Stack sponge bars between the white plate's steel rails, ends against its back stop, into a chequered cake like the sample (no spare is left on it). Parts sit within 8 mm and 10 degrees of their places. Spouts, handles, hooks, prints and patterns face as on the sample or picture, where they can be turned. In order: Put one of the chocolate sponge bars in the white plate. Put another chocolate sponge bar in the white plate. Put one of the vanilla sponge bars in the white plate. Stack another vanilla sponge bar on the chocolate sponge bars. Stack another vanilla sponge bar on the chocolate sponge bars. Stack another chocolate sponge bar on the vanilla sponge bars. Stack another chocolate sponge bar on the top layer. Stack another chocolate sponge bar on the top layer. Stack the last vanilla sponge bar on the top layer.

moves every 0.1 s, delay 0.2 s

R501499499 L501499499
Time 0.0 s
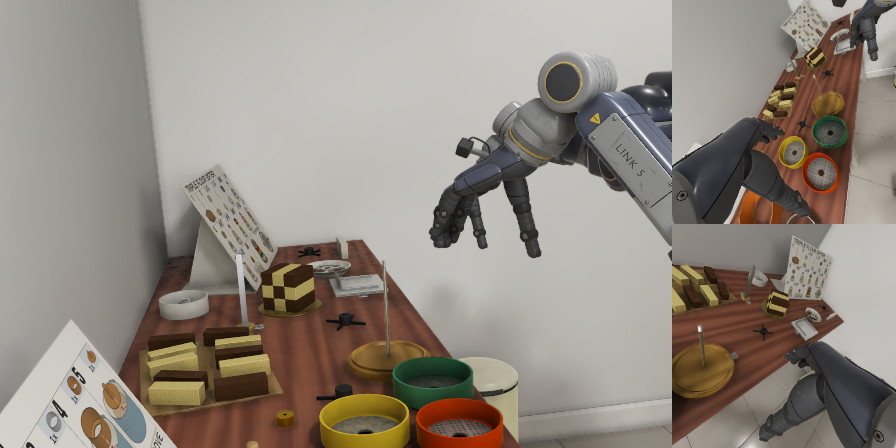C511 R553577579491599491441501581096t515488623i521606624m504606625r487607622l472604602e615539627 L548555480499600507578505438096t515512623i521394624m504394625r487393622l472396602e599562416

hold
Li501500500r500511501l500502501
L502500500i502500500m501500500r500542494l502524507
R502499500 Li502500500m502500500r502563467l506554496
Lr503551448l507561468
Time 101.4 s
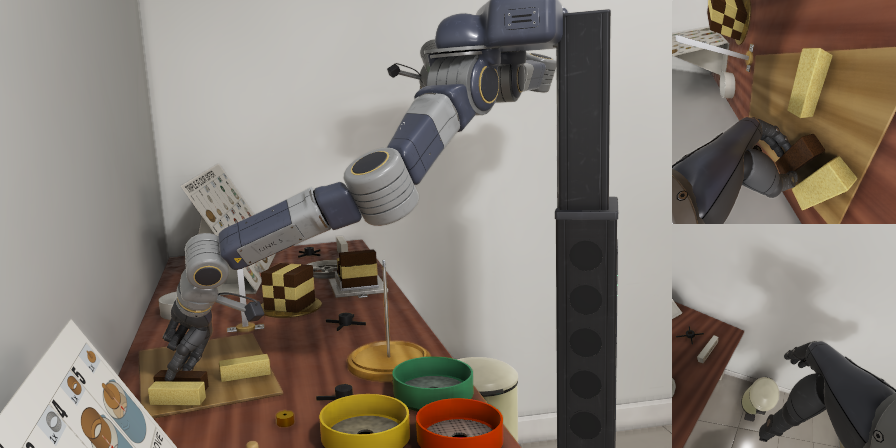C511 R555542736487599499506502600096t515488623i521606624m504606625r487607622l472604602e633505733 L424619543448583481493474404028t515475625i524432625m507432625r490460566l478461560e516541518

Lt501494498i500503499m500503499
Lm500504499r500500497
Lt500495499r500500497l500499498
L501498500
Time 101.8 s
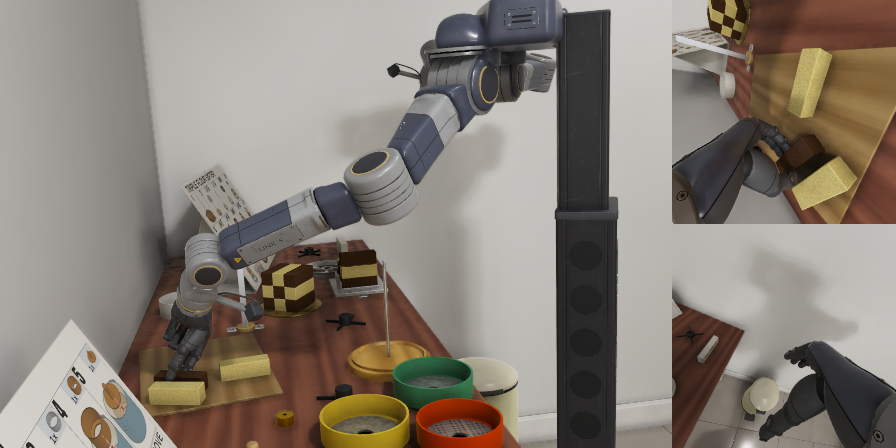C511 R555542736487599499506502600096t515488623i521606624m504606625r487607622l472604602e633505733 L424619543448583481493474404026t515473624i524432625m506432625r490460563l479461557e516540518

L502492502i500502500r500499498l500499498
L505485505e501490492
L510478512e505484487
L516474521e508483485
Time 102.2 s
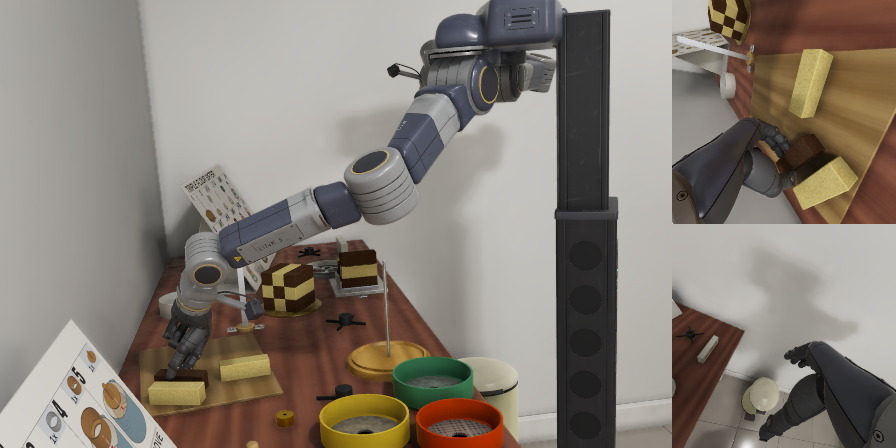C511 R555542736487599499506502600096t515488623i521606624m504606625r487607622l472604602e633505733 L424617544448583481493474404025t515473624i524433625m507433625r490459561l479460555e517538516

L521473531e508481486
L525473537e505479488
L526475541e501477491
L527478543501499500500e496477495
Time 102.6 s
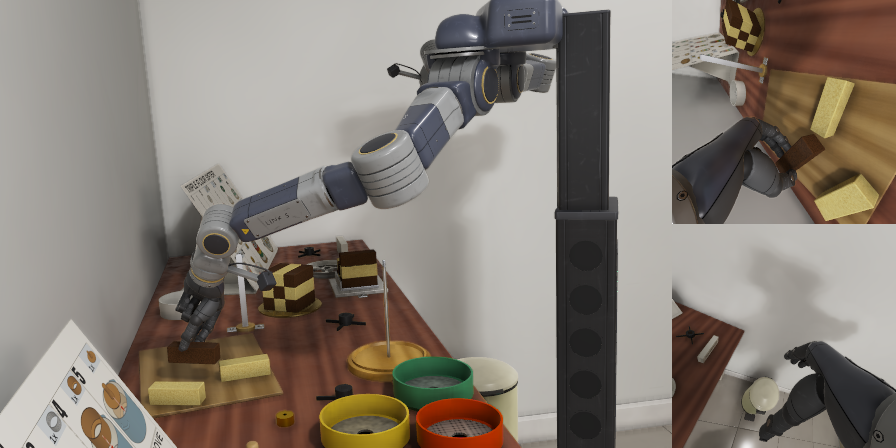C511 R555542736487599499506501600096t515488623i521606624m504606625r487607622l472604602e633505733 L430608552448583481493474404025t515473624i524433625m507433625r490459560l479460554e520532511

L527480544
L526481544500499499500
L526482544500499499500
L526484545
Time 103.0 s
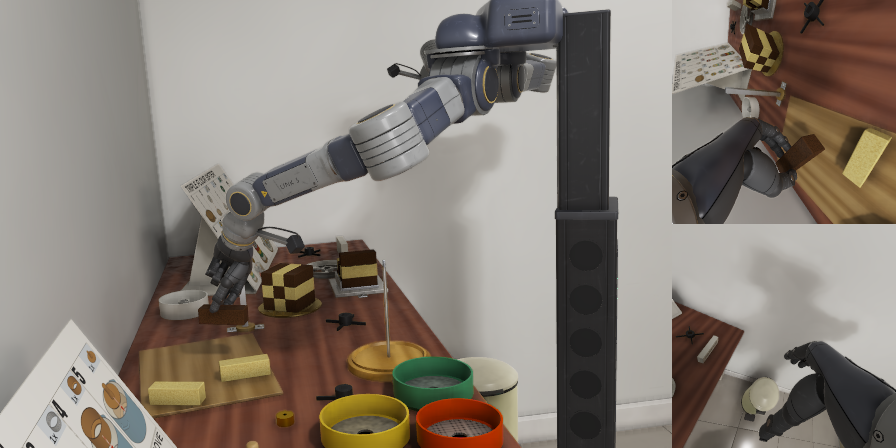C511 R555542736487599499506501600096t515488623i521606624m504606625r487607622l472604602e633505733 L441598571448583481494474404025t515473624i524433625m507433625r490459560l479460554e518522508

L527486546501498500500e481497514
L526487546
L526489546500498499500
L526490546500498499500
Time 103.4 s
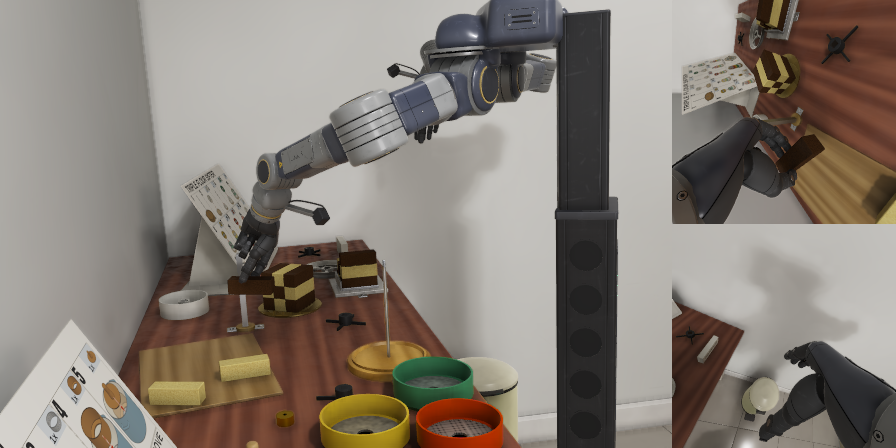C511 R555542736487599499506502600096t515488623i521606624m504606625r487607622l472604602e633505733 L453591592448583480495474404025t515473624i524433625m507433625r490459560l479460554e511518512

L526491547501497500500
L526493547501497500500e474513537
L526495547500497500500
L525496547500497500500
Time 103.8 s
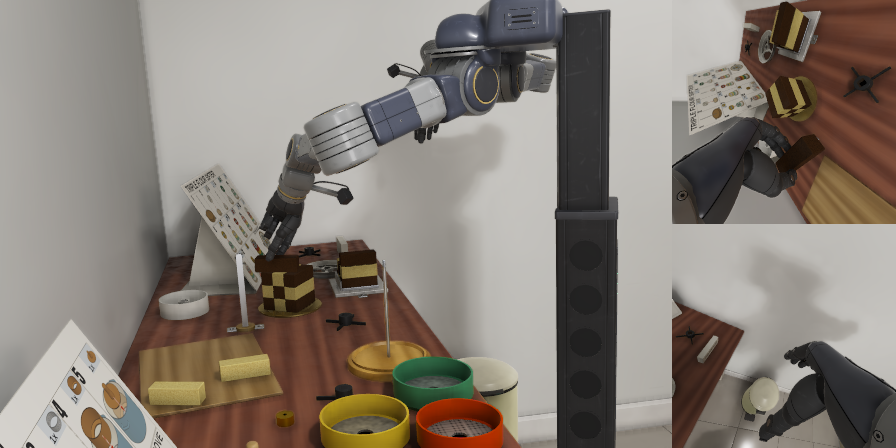C511 R555542736487599499506502600096t515488623i521606624m504606625r487607622l472604602e633505733 L465586615450584478499474403024t515473624i524433625m507433625r490459560l479460554e498524528

L525497548500497500500
L525499548500496500500e482509556
L526500547500496500500e487508558
L525502547501496500500e492506558
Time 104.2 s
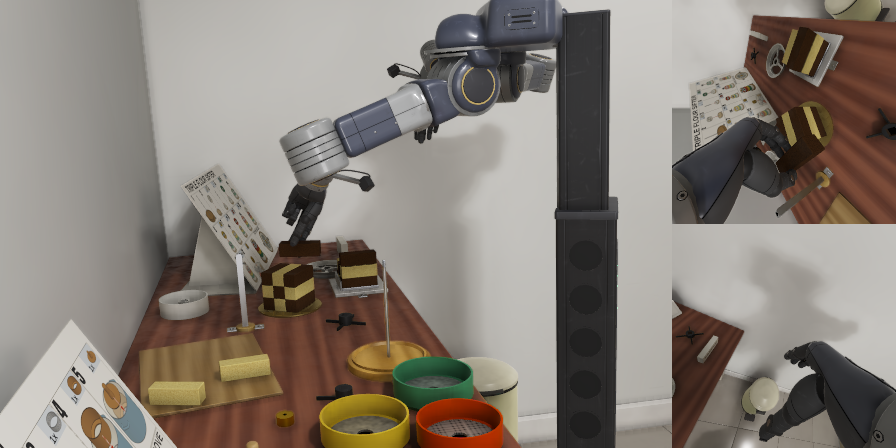C511 R555542736487599499506501600096t515488623i521606624m504606625r487607622l472604602e633505733 L476585637451584475503474404024t515473624i524433625m507433625r490459560l479460554e488530551

L525504548501496501500
L525505547500496501500
L525507547500495500500
L524508547501494500500e514504557
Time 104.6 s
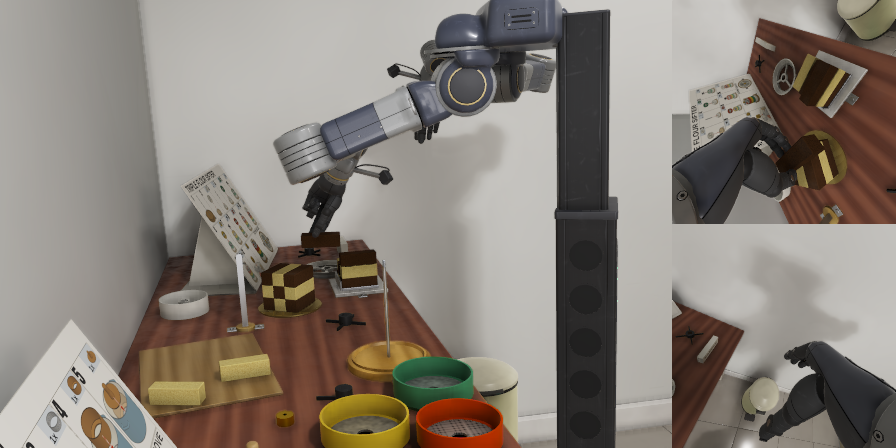C511 R555542736487599499506502600096t515488623i521606624m504606625r487607622l472604602e633505733 L487586659452583472510474404024t515473624i524433625m507433625r490459560l479460554e486533578

L524510546501494500500e518501555
L522512544501494500500e522502552
L519512537501495500500e523503543
L516510529501496500500e521502533
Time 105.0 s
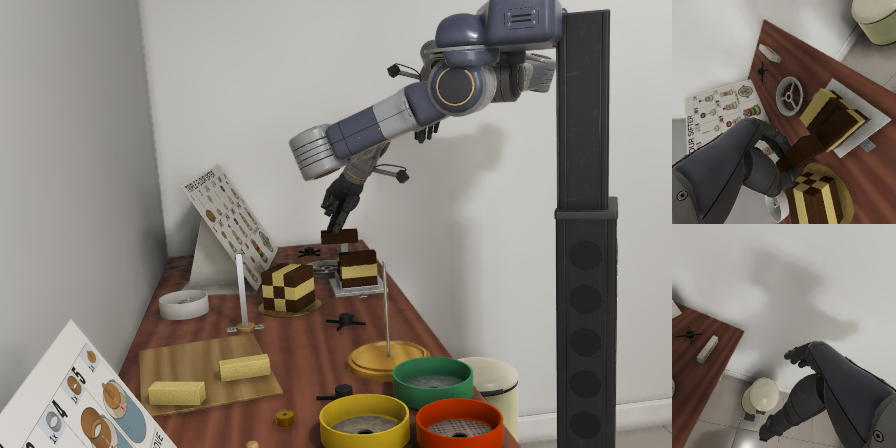C511 R555542736487599499506502600096t515488623i521606624m504606625r487607622l472604602e633505733 L497590680456583467520473406024t515473624i524433625m507433625r490459560l479460554e494534603

L511507520501497500500
L507505511501498500500
L503502504
L501500500
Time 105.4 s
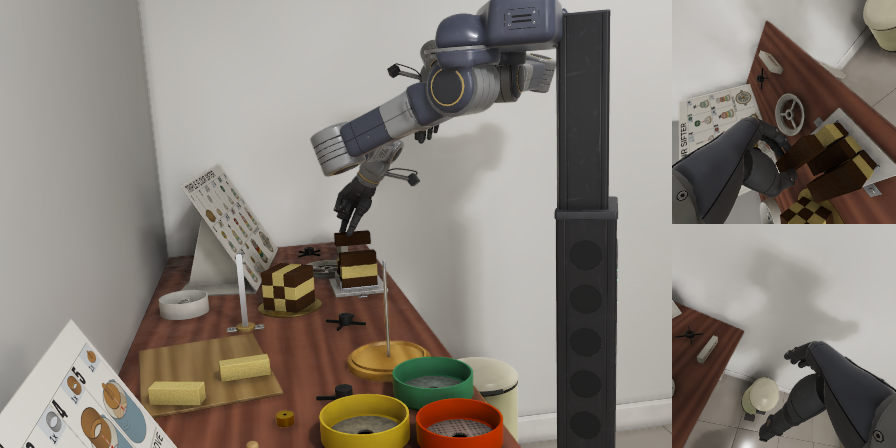C511 R555542736487599499506502600096t515488623i521606624m504606625r487607622l472604602e633505733 L503595692458583465526474407024t515473624i524433625m507433625r490459560l479460554e501535613

L501499499
hold
hold
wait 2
L500499498
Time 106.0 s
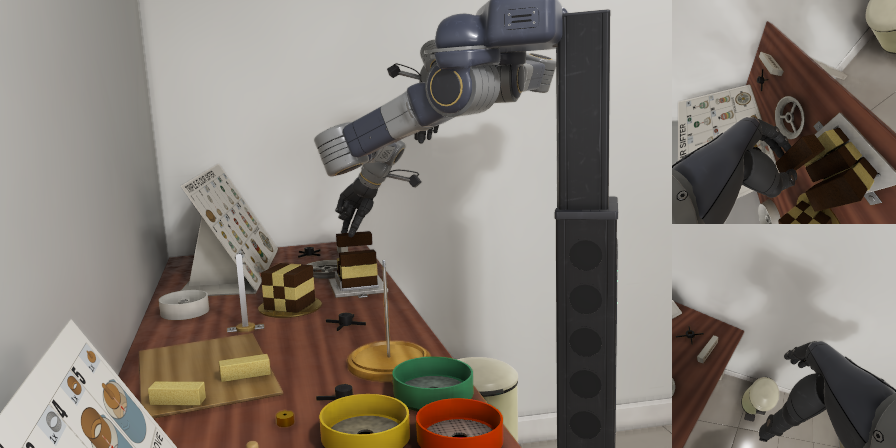C511 R555542736487599499506502600096t515488623i521606624m504606625r487607622l472604602e633505733 L503595693458584465526474407024t515473624i524433625m507433625r490459560l479460554e502535614

hold
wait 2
L499508498
L498515498500501499500
L499515498
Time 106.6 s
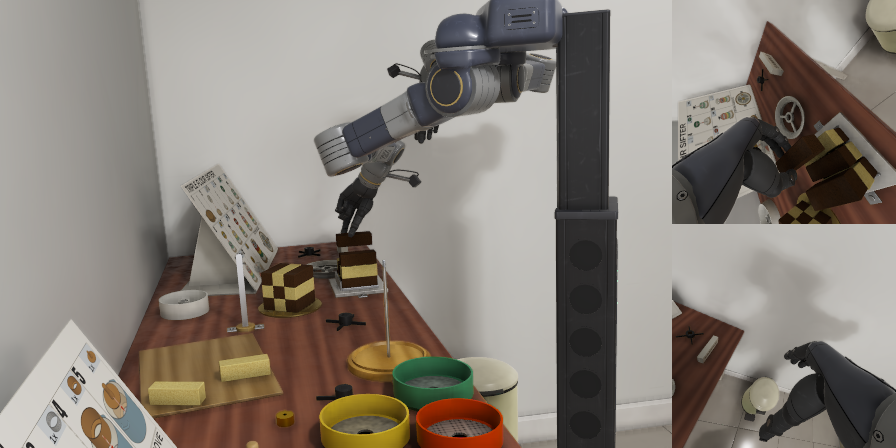C511 R555542736487599499506502600096t515488623i521606624m504606625r487607622l472604602e633505733 L503596693458584465526474407024t515473624i524433625m507433625r490459560l479460554e502536613

L499512498
L500509499
L501506499
hold
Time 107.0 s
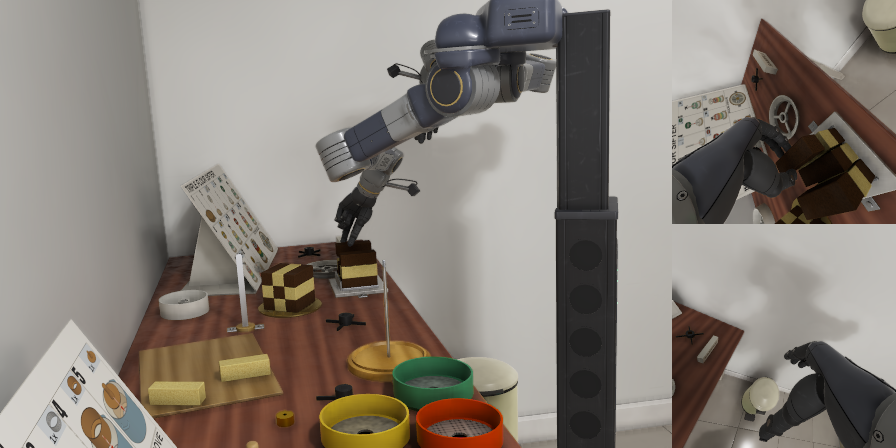C511 R555542736487599499506502600096t515488623i521606624m504606625r487607622l472604602e633505733 L502602692458584465525474407024t515473624i524433625m507433625r490459560l479460554e503538613

hold
hold
L500500499t499498500i500501500m500501500
L501501499t500499500i500501500m500501500
Lt500502500i500498500m500498500
